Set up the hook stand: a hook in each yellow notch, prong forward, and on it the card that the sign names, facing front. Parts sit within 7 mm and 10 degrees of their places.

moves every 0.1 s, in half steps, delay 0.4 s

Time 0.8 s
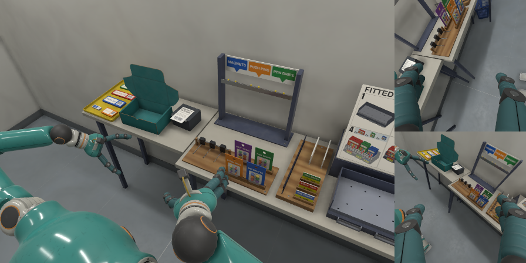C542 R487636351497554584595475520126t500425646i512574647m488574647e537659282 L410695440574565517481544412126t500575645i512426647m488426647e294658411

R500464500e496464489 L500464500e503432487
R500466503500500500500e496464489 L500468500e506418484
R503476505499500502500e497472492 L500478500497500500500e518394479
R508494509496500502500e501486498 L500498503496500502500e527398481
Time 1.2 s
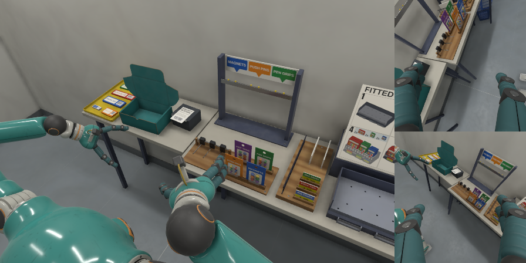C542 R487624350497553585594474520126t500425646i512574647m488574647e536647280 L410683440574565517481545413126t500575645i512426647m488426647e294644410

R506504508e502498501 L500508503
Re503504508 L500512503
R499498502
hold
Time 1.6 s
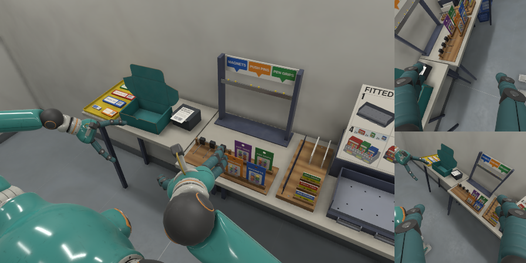C542 R487618351496553584594474520126t500425646i512574647m488574647e535641278 L410678440574565516481544412126t500575645i512426647m488426647e296630407

L500494500t500498500i500502500m500502500
L500494500t500490500i500510500m500510500
L500490500t500488500i500512500m500512500
L500490500t500489500i500511500m500511500
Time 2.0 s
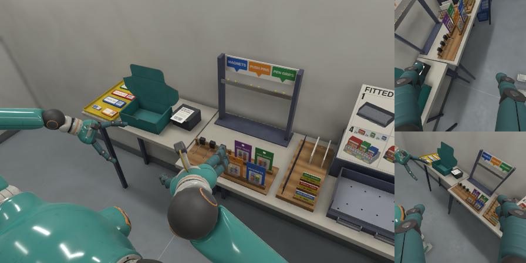C542 R488620352496555584595475521126t500425646i512574647m488574647e536641279 L410680440574566516480543412126t500575645i512426647m488426647e298623406

Lt500492500i500511500m500511500
Lt500494500i500511500m500511500
Lt500495500i500511500m500511500
Lt500494500i500511500m500511500
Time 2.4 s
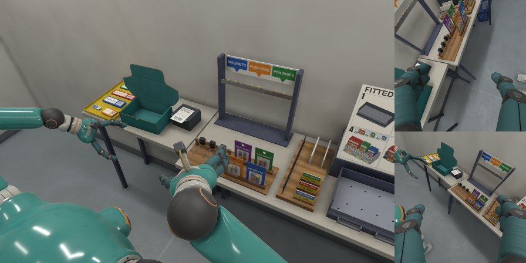C542 R488620352496555584595475521126t500425646i512574647m488574647e536641279 L410678440574566516480543412111t500565646i512437647m488437647e298624406

Lt500493500i500511500m500511500
L502498501503500500500t500492500i500511500m500511500
L502496504506500500500t500492500i500511500m500511500
L502492510510502498500t500491500i500512500m500512500
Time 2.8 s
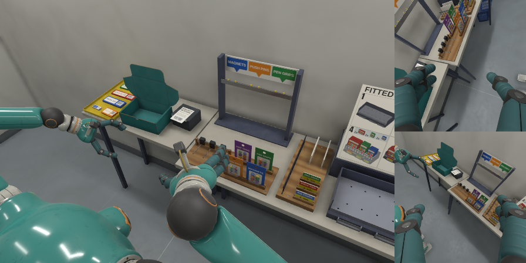C542 R488620352496555584595475521126t500425646i512574647m488574647e536641279 L410678440574566516480543412088t500556646i512451647m488451647e298624406

L502488513514504496500t500491500i500512500m500512500
L504486517518504495500t500491500i500511500m500511500
L504482520521506494500t500490500i500506500m500506500
L506476521527508494500t500489500i500504500m500504500e495502496
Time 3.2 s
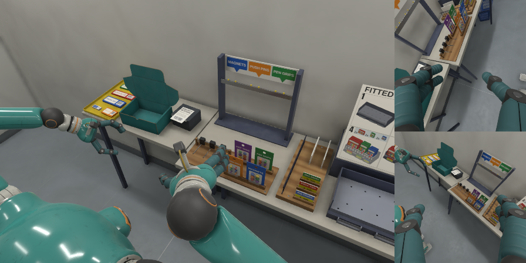C542 R488619352496555584595475521126t500425646i512574647m488574647e536641279 L410677441574565518480547414066t500547646i512464647m488464647e298624406

L507472522531510492500t500488500e495502496
L509470521535510491500t500494499i500506499m500506499e493506496
L509466521538512490500t500497500i500501500m500501500
L510460519540514490500t500497500
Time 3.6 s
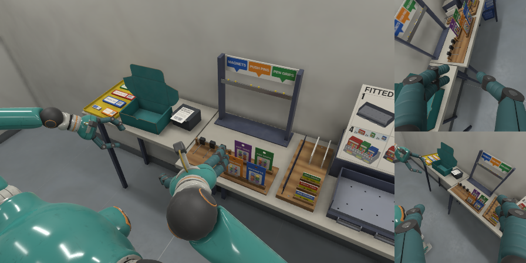C542 R488619352496555584595475521126t500425646i512574647m488574647e536641279 L411673446578558524479561423044t500535646i512473647m488473647e297625405

L511456515545514488500
L512454511547516488500i500499500m500499500
L513452503552520489500
L514452496555522489500
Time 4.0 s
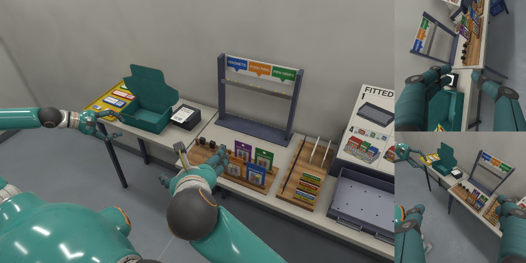C542 R488619352496555584595475521126t500425646i512574647m488574647e536641279 L413666450584545531477580445035t500528646i512476647m488476647e296627405

L513452488556524490500
L514452478557524489500e490524505
L513454469559528490500e492528509
L514462459563530491500e491526508
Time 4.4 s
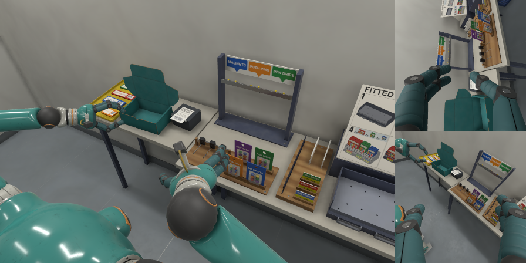C542 R488619352496555584595475521126t500425646i512574647m488574647e536641279 L416657451590528533479595477033t500526646i512475647m488475647e294629405

L515464447570534492500e498520509
L512480441566534494500e495526509
L508488436565534496500
L505500433566536497500
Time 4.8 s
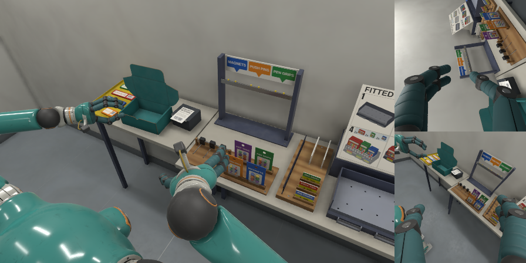C542 R488619352496554584595475521126t500425646i512574647m488574647e536641279 L419645444598508521487595528033t500526646i512475647m488475647e293634406

L502510430568538498500e502524513
L501522429568540501500e504528517
L497536431570540502500e507522517
L493548435568540504500e510516516
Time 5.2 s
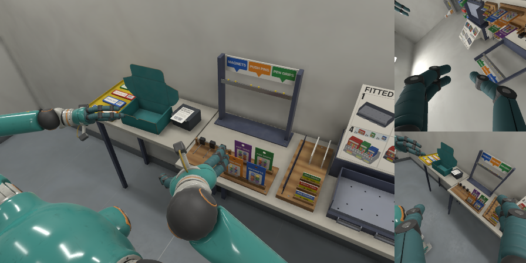C542 R488619352496555584595475521126t500425646i512574647m488574647e536641279 L421642432600500500500574567033t500526646i512475647m488475647e292638407

L489560443568540507500e508520518
L485568453567540508500e510516519
Re500500500 L483572464567538511500e514514517
L480578474566538512500e514516517
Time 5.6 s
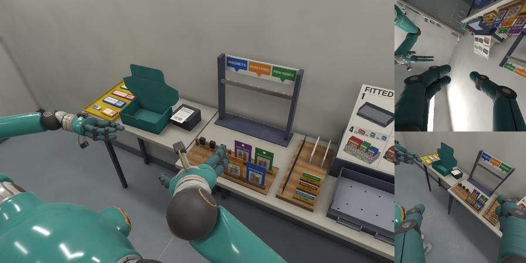C542 R488619352496555584595475521126t500425646i512574647m488574647e536641279 L421648416596507472524532592033t500526646i512475647m488475647e293643411

L479582487565536514500e517516520
L477582502565534517500
R500504500499500502500 L477580514564534518500
L476570524562532517500
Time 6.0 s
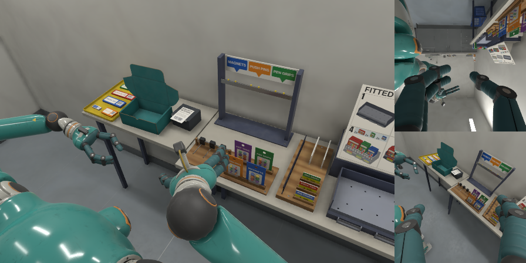C542 R488619352496555584595475521126t500425646i512574647m488574647e536641279 L417666406582536455553484583033t500526646i512475647m488475647e296648415

L478566534561528519500
L480560544558526519500
L481550552555524519500
R502500501 L483542556554520520500
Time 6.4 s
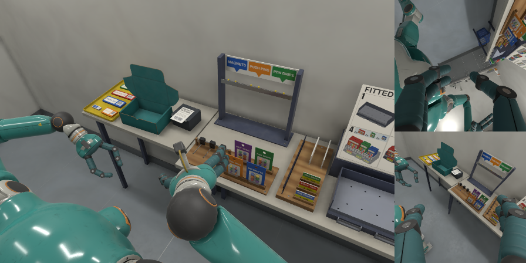C542 R488620352496555584595475521126t500425646i512574647m488574647e536641279 L413682407567562458572461557033t500526646i512475647m488475647e299650419

L486532559552518519500
L487524560551516518500
L489514562547514517500
L491508559542512516500
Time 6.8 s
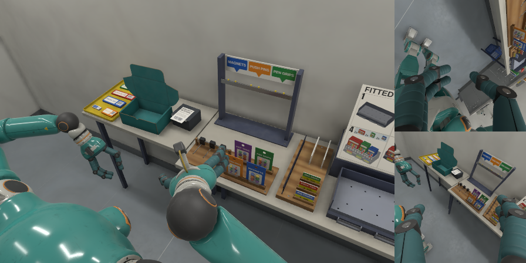C542 R488620352496555584595475521126t500425646i512574647m488574647e536641279 L407695419548586481587455520033t500526646i512475647m488475647e305651423

L493502557539510516500e518494513
L492496552538508514500
L495492546534506513500
L497490540528504511500
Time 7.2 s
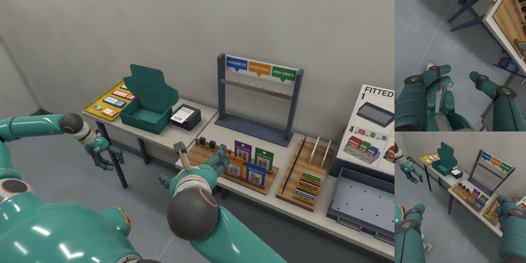C542 R488620352496555584595475521126t500425646i512574647m488574647e536641279 L405699431538592505593462498033t500526646i512475647m488475647e308652426

L500488537525504508500
L499488531523504507500
L497490524519502506500
L500492518514500505500
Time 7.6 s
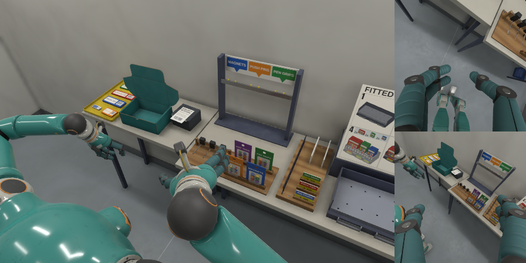C542 R488620352496555584595475521126t500425646i512574647m488574647e536641279 L403698442529592527595475484033t500526646i512475647m488475647e311651428

L499494513510500504500
L501496508
L499498504502500501500
hold
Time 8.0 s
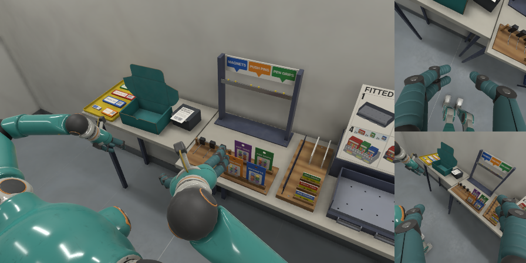C542 R488620352496555584595475521126t500425646i512574647m488574647e536641279 L403696449525588540596482479033t500526646i512475647m488475647e314651430

hold
hold
B503498500
B510494499
B519488499
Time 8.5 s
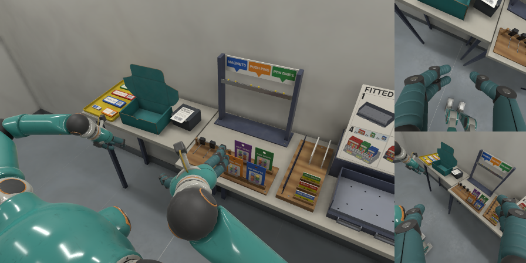C542 R488620352496555584595475521126t500425646i512574647m488574647e536641279 L403695451524587543596485478033t500526646i512475647m488475647e315651430

B527482499
B534477498
B541473497
B547469497
B551466498
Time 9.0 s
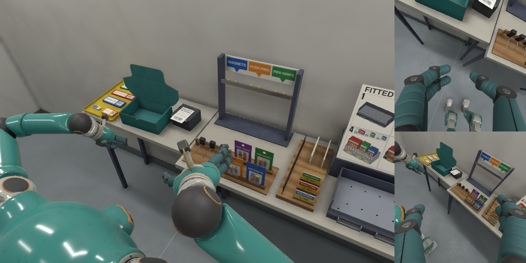C542 R493619354496555584595475520126t500425646i512574647m488574647e543641283 L408695453524587543596484478033t500526646i512475647m488475647e322651434

B554465497
B555464497
B556463497
B555464497
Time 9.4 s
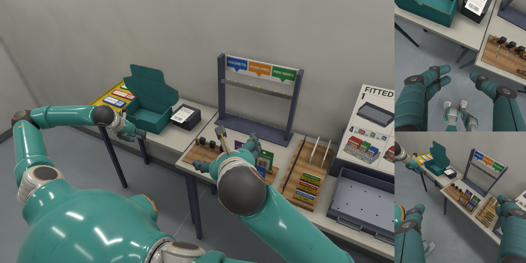C542 R510619362497555584595475520126t500425646i512574647m488574647e558641289 L426695462524587543596484477033t500526646i512475647m488475647e338651443

B553465497
B549467497
B545470498
B539475498
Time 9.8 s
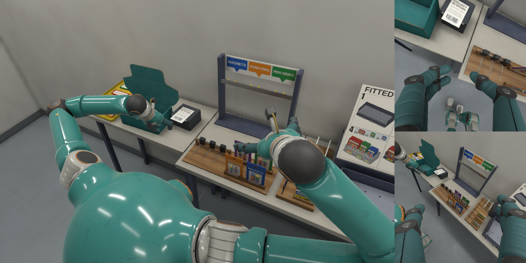C542 R539620376498555584595475519126t500425646i512574647m488574647e589641304 L456695477525587543596484476033t500526646i512475647m488475647e370651460

B532479498
B525484498
B517489499
B509494500
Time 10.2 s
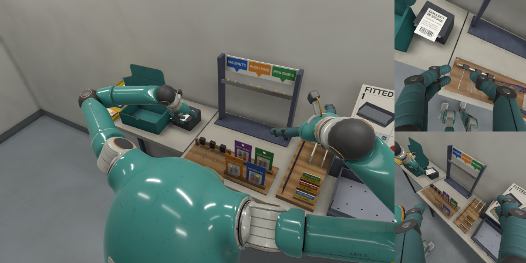C542 R560620386498555584595476518126t500425646i512574647m488574647e605641312 L477695487525587542596485476033t500526646i512475647m488475647e388651468

R494498498
hold
hold
hold
